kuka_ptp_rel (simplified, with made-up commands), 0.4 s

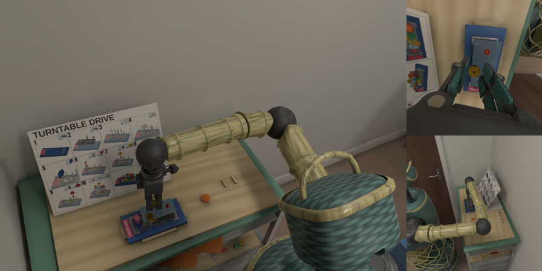R joints 95 9 99 109 -82 -97 -160, 530 207 110, 0 0 -100, -99 16 0, 31. Torso joints 481. Camera -80 359 1059, 63 -32 -71, -37 -92 8

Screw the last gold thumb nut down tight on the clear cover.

PTP_REL {A1 0.00, A2 0.00, A3 -0.03, A4 -0.02, A5 0.00, A6 0.02, A7 -0.29}
GRIP(14.3)
